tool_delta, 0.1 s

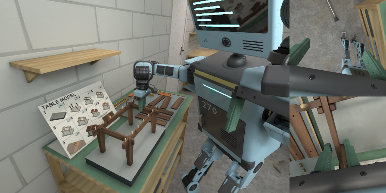R -10 433 762, 0 100 0, -46 0 -89, 26. L 201 181 195, 0 100 0, -40 0 92, 110. Base. Camera 621, 1 43 90, 100 -1 0

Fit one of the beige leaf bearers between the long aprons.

R499498477500500501500 L500500500 B500500500
